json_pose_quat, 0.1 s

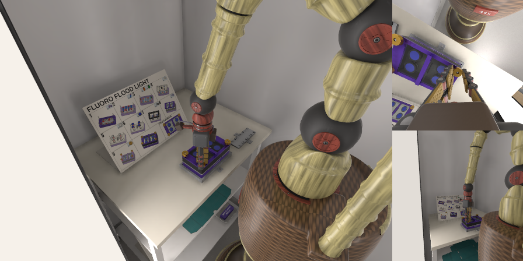R 373 -43 98, 0 0 -100, -23 97 0, 23. Base. Camera 166 514 775, 29 -70 -66, -93 -38 0
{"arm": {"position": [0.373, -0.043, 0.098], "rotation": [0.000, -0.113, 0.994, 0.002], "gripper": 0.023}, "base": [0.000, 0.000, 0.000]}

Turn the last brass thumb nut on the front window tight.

{"arm": {"position": [0.372, -0.044, 0.099], "rotation": [0.000, -0.056, 0.998, 0.002], "gripper": 0.013}}
